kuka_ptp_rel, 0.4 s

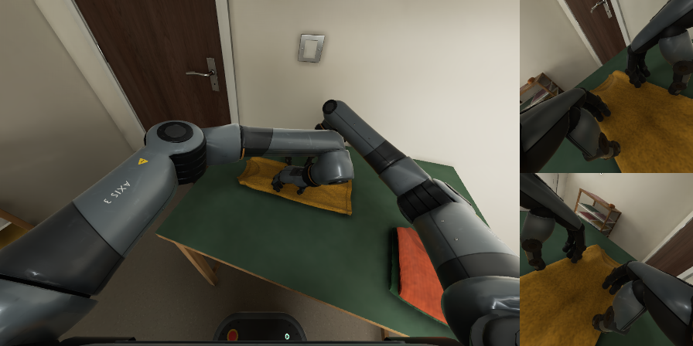R joints 57 40 -36 67 97 -84 -53, 644 -154 53, -13 6 -99, 13 99 4, 49, tips 17 14 123, 27 80 124, 6 79 124, -16 80 121. L joints 93 9 -85 68 -117 102 -44, 524 -109 49, 13 -4 -99, -53 -85 -4, 49, tips 17 -14 124, 26 -79 125, 6 -80 124, -16 -80 121. Torso joints 529. Base. Head 0 46. Camera 131 0 525, 70 0 -72, 0 -100 0

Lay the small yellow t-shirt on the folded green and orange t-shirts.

R: PTP_REL {A1 -0.19, A2 -0.81, A3 -0.27, A4 -1.47, A5 -0.41, A6 0.48, A7 -1.20}
R: GRIP(49.9)
L: PTP_REL {A1 -0.69, A2 -0.65, A3 -0.65, A4 -0.91, A5 -0.44, A6 -0.84, A7 0.08}
